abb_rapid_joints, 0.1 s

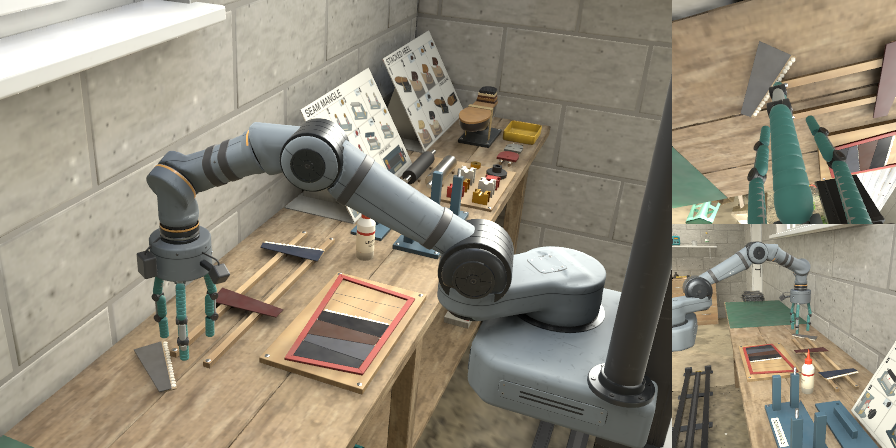R joints -43 32 54 62 -20 76 -41, 640 204 57, -1 2 -100, 50 -86 -2, 76. Torso joints 723. Base. Camera -41 1135 855, 36 -82 -45, -91 -41 3
MoveAbsJ [-43.2,32.2,53.6,62.4,-20.2,75.7,-40.8], vmax, fine, tool0;
g_MoveTo 75.7;
Set_torso [723.2];
Set_base [0.0,0.0,0.0];

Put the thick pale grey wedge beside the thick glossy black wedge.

MoveAbsJ [-36.8,21.5,61.1,47.0,-23.6,84.7,-36.1], vmax, fine, tool0;
